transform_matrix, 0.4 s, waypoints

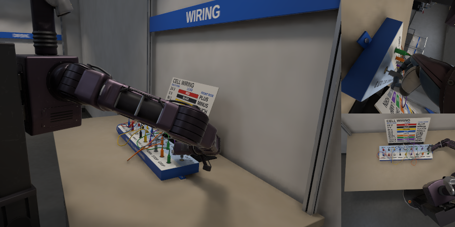R 479 -189 75, 67 58 -47, -65 76 0, 3, tips 15 28 91, 15 48 92, 6 38 52, -8 37 46, -19 35 42. Base. Camera -251 -798 481, 71 66 -25, 69 -73 3
matrix: -0.357 -0.654 0.667 0.479 -0.309 0.756 0.577 -0.189 -0.882 -0.001 -0.472 0.075; gripper: 0.003; thumb: 0.015 0.028 0.091; index: 0.015 0.048 0.092; middle: 0.006 0.038 0.052; ring: -0.008 0.037 0.046; little: -0.019 0.035 0.042
base: 0.000 0.000 0.000

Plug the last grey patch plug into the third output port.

matrix: -0.364 -0.658 0.659 0.478 -0.319 0.753 0.575 -0.189 -0.875 -0.001 -0.484 0.073; gripper: 0.000; thumb: 0.016 0.036 0.087; index: 0.016 0.039 0.087; middle: 0.006 0.038 0.053; ring: -0.008 0.036 0.047; little: -0.018 0.035 0.042
